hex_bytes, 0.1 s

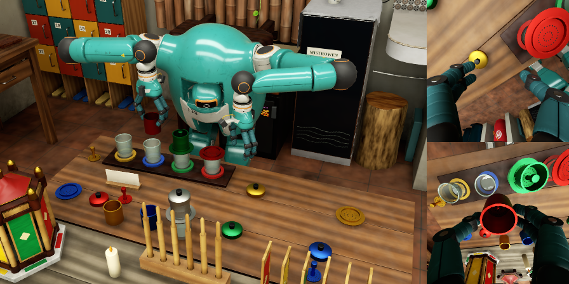R -222 744 1309, -1 100 -1, 89 0 -46, 48, tips 0 -33 145, 12 32 147, -12 33 147. L 74 815 1225, -1 100 0, -46 0 89, 74, tips 0 46 145, 12 -45 147, -12 -45 147. Base. Camera 1723, -1 54 84, 100 2 0

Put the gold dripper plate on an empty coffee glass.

8318987A980180080ABBC80080080080080080080080080076070380A80B7FF79D689800800800800800800800800800800800800
